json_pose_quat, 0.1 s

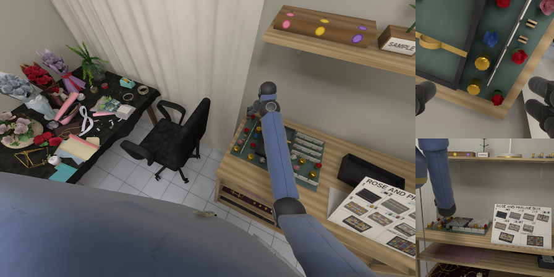R 845 74 190, 27 -5 -96, -29 95 -13, 111, tips 0 -71 177, 15 63 178, -15 63 178. Base. Head 29 57. Camera 118 32 958, 48 27 -84, 49 -87 0
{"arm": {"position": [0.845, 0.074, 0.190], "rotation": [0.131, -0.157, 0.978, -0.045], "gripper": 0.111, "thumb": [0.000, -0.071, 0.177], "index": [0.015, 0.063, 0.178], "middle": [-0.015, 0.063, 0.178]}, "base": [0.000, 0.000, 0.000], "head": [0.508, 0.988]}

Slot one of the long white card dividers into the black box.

{"arm": {"position": [0.861, 0.061, 0.185], "rotation": [0.175, -0.208, 0.960, -0.068], "gripper": 0.094, "thumb": [0.000, -0.063, 0.177], "index": [0.015, 0.051, 0.178], "middle": [-0.015, 0.051, 0.178]}}
